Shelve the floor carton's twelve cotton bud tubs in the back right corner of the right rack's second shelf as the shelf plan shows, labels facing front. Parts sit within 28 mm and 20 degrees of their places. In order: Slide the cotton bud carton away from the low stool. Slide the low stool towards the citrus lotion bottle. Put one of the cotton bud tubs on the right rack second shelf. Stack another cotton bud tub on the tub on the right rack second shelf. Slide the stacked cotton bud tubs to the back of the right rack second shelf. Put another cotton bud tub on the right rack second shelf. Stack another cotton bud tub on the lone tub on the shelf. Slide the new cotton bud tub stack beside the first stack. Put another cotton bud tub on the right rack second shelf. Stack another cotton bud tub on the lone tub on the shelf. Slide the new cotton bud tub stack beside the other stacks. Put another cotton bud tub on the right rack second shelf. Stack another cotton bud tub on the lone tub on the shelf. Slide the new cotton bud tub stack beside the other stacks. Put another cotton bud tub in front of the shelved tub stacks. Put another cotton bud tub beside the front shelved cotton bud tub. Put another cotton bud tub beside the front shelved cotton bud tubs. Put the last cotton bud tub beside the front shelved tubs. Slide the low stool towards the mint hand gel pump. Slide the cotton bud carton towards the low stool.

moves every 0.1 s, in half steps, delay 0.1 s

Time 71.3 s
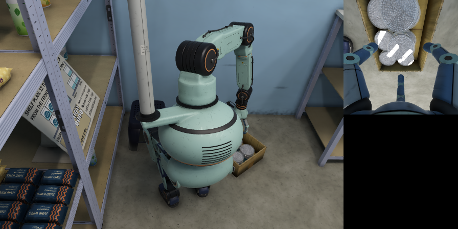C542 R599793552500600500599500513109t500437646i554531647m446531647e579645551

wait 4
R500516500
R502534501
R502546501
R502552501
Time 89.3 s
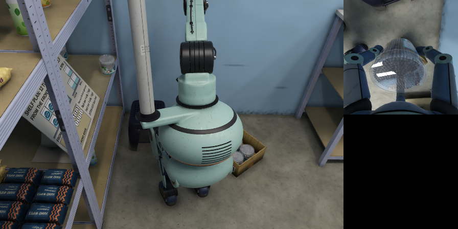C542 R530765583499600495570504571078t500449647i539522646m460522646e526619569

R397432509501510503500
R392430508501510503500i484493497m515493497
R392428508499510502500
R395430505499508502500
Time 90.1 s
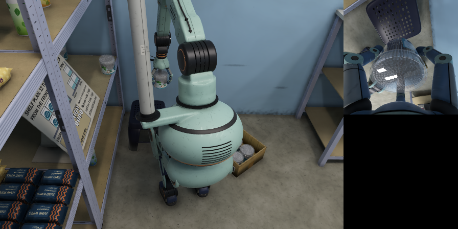C542 R483734586497600496579505561078t500449647i539522646m460523646e498593556

R393428497500512500500
R395428493500512500500
R396426492500512500500
R400426490500512500500
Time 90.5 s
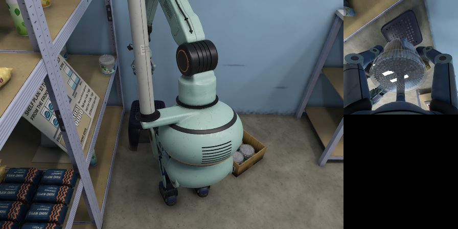C542 R460718585498600496585504553078t500449647i539522646m460523646e488584547

R399424488501514498500
R397422487501514498500
R399426491503514499500
R399440508503512499500
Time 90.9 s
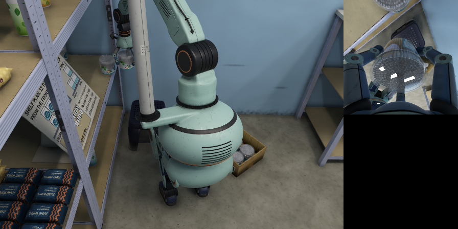C542 R438701583499600498590502544078t500449647i539522646m460523646e482579539

R403462528503510499500
R416492544
R431512554
R450520551
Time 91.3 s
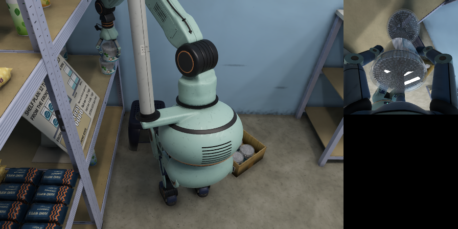C542 R418695590500600499592500539078t500449647i539522646m460523646e473585538

R464518538
R477516526
R487514515
R494510508
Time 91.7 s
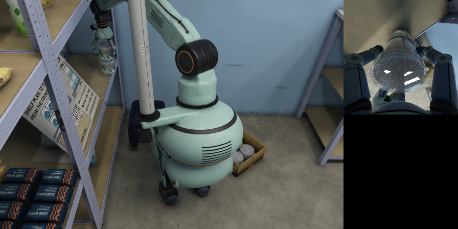C542 R411699598500600499592500539078t500449647i539522646m460523646e467599543

R499508502m516494497
hold
hold
hold
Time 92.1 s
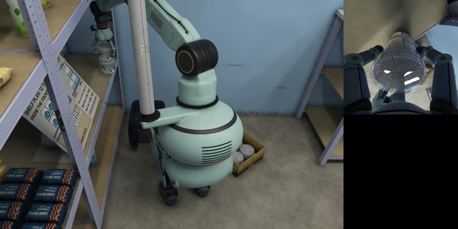C542 R410701598500600500592501539078t500449647i539522646m460523646e466601543

R500500500501500498500t500507499i488495498m512495498
Rt500502500i496498500m504498500
Rt500499500i501500500m499501500
Rt500497500i503501500m497502500
Rt500495500i504502500m496502500
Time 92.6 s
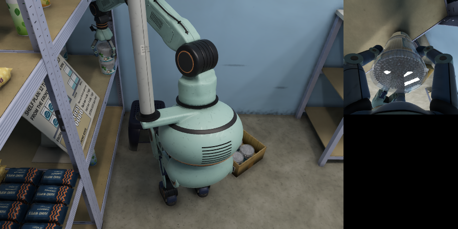C542 R410701598500600500592500539081t500448647i541523647m459524647e466601543

Ri503502500m497502500
Rt500499500i505503500m496502500
Rt500502500m497502500
R500498500t500497500i507505500m493504500
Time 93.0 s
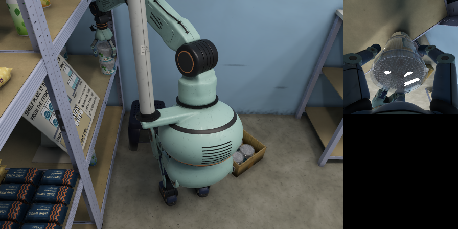C542 R410701598500600500592500539090t500444647i545525647m455526647e466601543

R498484499501500503500
R497464498503500507500
R498444499506496516500
R501432498511488527500
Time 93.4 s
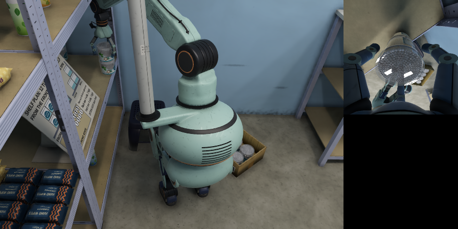C542 R410695598496600502592503539101t500441647i551529647m449529647e467597542

R509432497516472533500
R519446494519458532500t500508500i495497500m505497500
R531470490523444523500t500514500i490494500m510494500
R542488488528432512500i490494500m510494500
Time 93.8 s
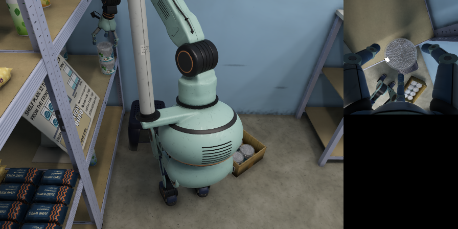C542 R412682597472595510577516562096t500445647i549528647m451528647e479579537

R552498485532424503500i490494500m510494500
R557500484534416497500t500507500i490494500m510494500
R557500484536410491500t500500499i499499500m501499500
R552504485535408485500t500506499i494497499m506497499
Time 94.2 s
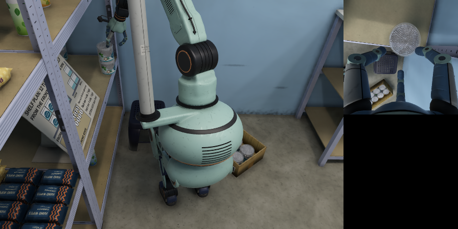C542 R423682594463592513527497596069t500457647i537521647m463521647e488569534

R542514488534408482500t500505500i496498500m504498500
R533528491532408481500t500504500
R518542495531410480500i499500500m500500501
R503556499530414482500t500505499i493496498m507496498
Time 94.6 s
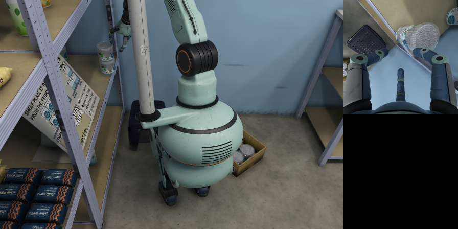C542 R432686591465593512458473587061t500461646i533519647m467519647e491567533

R491564503526424487500t500503500i498499500m502499500
R488570504523434491500t500504500i494496499m507496499
R487572505519448494500t500499501i502501501m498501501
R487570505513460495500
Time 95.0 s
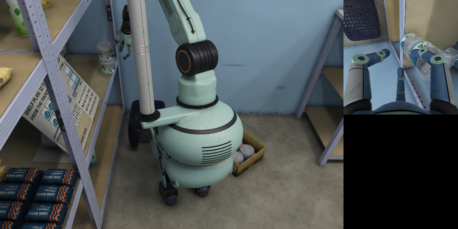C542 R430700592467594511418466546051t500465646i529517646m471517646e487575539

R485564504509476497500
R488556504506490499500
R491540503
R493526503
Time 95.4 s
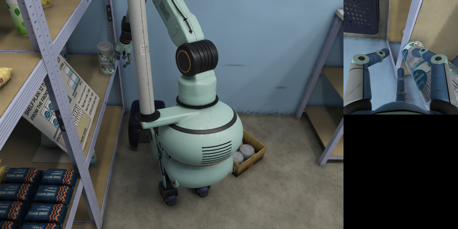C542 R427714593468594511411466530056t500464647i531518647m469518647e481585544

R489512502
R479504502
R470498501
R462498503
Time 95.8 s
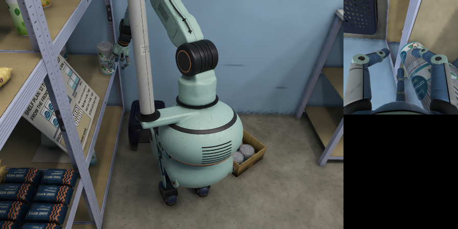C542 R424716593468594511411466531056t500464647i531518647m469518647e479589545

R451500505501500503500
R438502506503502507500
R422502507503502509500m501501500
R412502508504500512500
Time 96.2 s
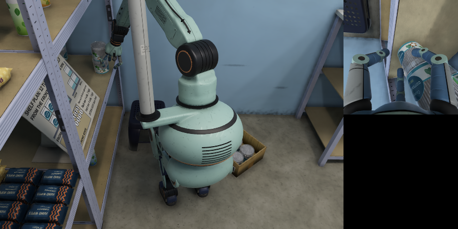C542 R412716595465593513412463531057t500464647i531518647m468518647e475592545

R408502507506500516500
R408502507508502517500
R408502507506502519500
R408504507506502519500
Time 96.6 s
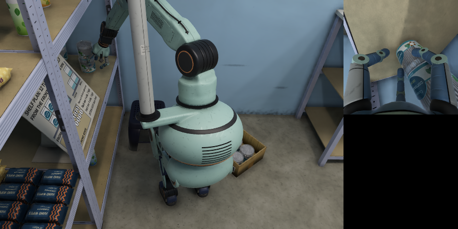C542 R392717597456588517417453530057t500464647i532518647m468518647e467601544

R409504508507502522500
R409504508509500523500
R408504510510500524500
R408504510509502526500
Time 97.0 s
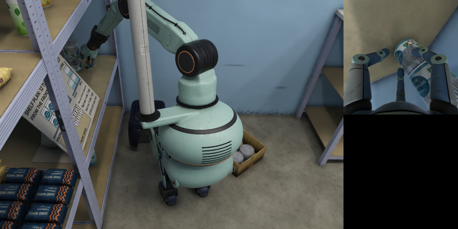C542 R371718599443579521426439528057t500463647i532518647m468518647e460612542

R408504510509502526500
R413506510510502524500
R424504508509502523500
R438504509508500520500
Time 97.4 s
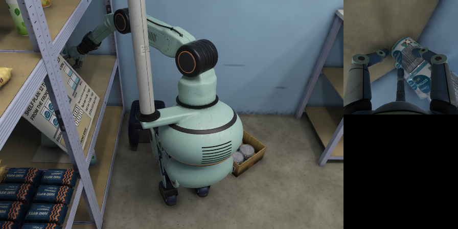C542 R352719600430567527438425524057t500463647i532518647m469518647e454627540

R458502508507500515500
R475502505504500508500
hold
R496500502
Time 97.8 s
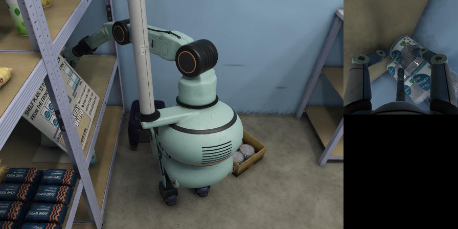C542 R344719602425559529444420521057t500463647i532518647m469518647e452639537

hold
hold
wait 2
R499500502
hold
